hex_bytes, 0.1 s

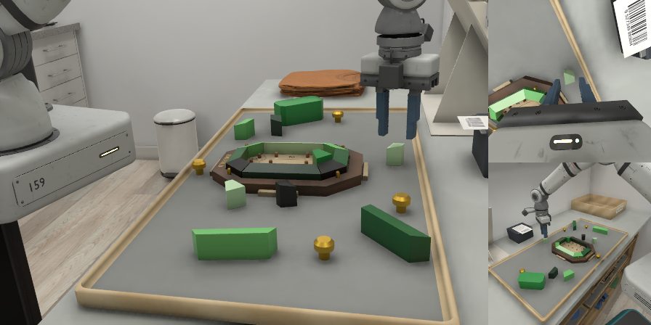R 233 265 807, 0 100 0, 81 -1 -59, 36. Camera 340, -2 35 93, 100 7 0

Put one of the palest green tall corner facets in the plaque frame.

80280185D800800800AC5
